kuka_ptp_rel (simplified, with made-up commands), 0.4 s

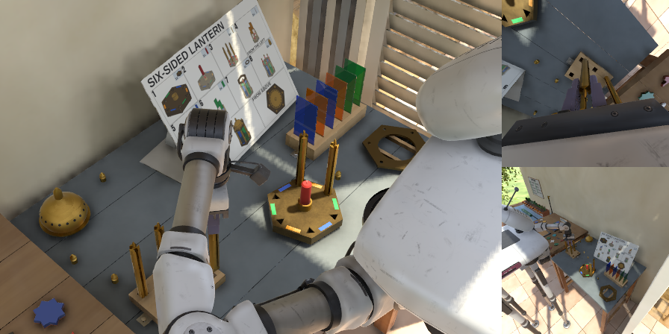R joints -76 102 73 133 70 95 76, 570 45 208, 0 1 -100, -71 70 0, 18. Torso joints 628. Base. Camera 74 600 1123, 41 -56 -72, -80 -60 1

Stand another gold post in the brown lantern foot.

PTP_REL {A1 10.62, A2 6.19, A3 -1.98, A4 4.40, A5 -5.73, A6 -5.32, A7 -24.14}
GRIP(0.0)
